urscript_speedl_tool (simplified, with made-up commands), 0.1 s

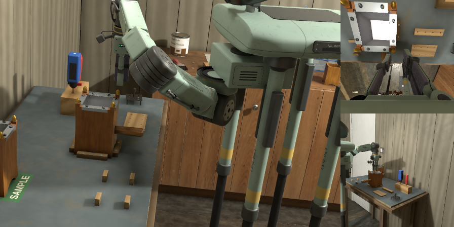R -104 572 1590, 0 100 -1, 1 1 100, 30. Base. Camera 816, 4 39 92, 99 -10 0

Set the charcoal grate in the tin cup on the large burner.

speedl(in_tool([-0.025, 0.231, 0.037, 0.00, -0.01, -0.05]), a=5)
rq_move(191)
set_base([0.000, 0.000, 0.00])
